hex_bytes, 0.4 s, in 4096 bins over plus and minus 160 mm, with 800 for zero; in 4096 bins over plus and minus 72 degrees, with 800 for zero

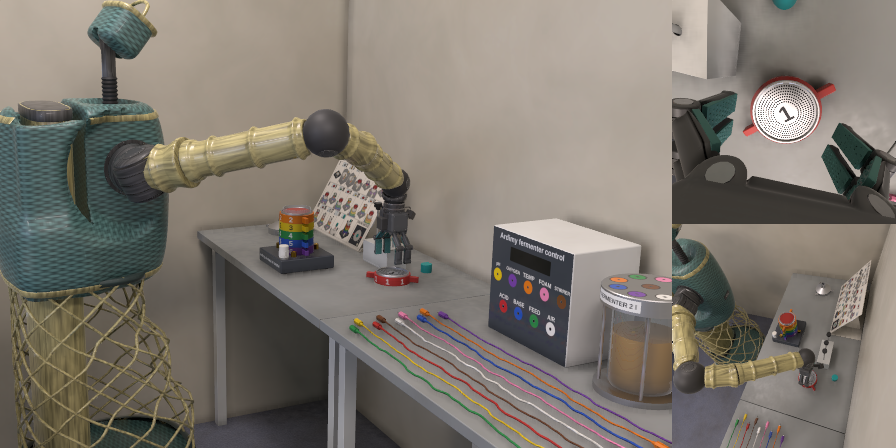R 179 711 2559, 0 100 1, 42 1 -91, 112. Base. Camera 780, 0 23 97, 100 -2 0

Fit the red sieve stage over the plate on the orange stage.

80C819815800800800000800800800
